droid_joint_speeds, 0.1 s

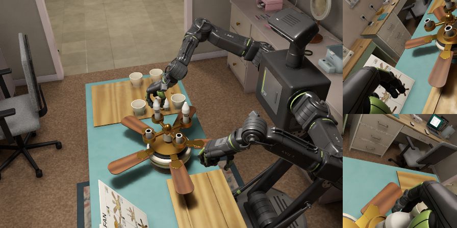R joints 113 27 -112 93 74 -84 101, 555 -150 269, 1 1 -100, 82 -58 0, 24, tips 7 26 123, 24 64 125, 6 65 125, -10 43 56, -22 42 51. L joints 118 77 -92 102 107 -76 -7, 433 346 368, 0 -1 -100, -82 57 0, 49, tips 15 -15 124, 24 -78 125, 6 -79 126, -9 -40 66, -22 -39 60. Torso joints 461. Base. Camera 709 1088 1220, -14 -77 -63, -98 21 -4

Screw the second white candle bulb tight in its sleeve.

[-0.02, -0.12, 0.00, -0.18, 0.14, -0.15, 0.11, 0.92, 0.000, 0.000, 0.000, 0.000, 0.000, 0.000, 0.000, 0.000, 0.000, 0.000, 0.000, 0.000, 0.000, 0.000, 0.000, 0.00, 0.00, 0.00, 0.00, 0.00, 0.00, 0.00, 0.49, 0.000, 0.000, 0.000, 0.000, 0.000, 0.000, 0.000, 0.000, 0.000, 0.000, 0.000, 0.000, 0.000, 0.000, 0.000, -0.001, 0.000, 0.000, 0.00]
